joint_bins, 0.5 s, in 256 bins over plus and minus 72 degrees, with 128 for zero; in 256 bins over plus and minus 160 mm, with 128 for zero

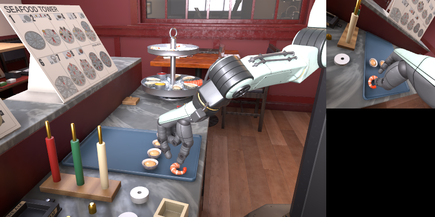R joints -6 18 73 -38 -83 79, 639 -63 45, 0 -2 -100, 33 -94 2, 7, tips 19 37 149, 21 74 150, 8 53 90, -13 49 80. Torso joints 782. Base. Camera 959 430 404, -47 -81 -36, -86 50 0

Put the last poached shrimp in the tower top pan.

128 128 122 128 133 132 15 128 128 128 128 128 128 128 128 128 128 128 128 128 128 128 128
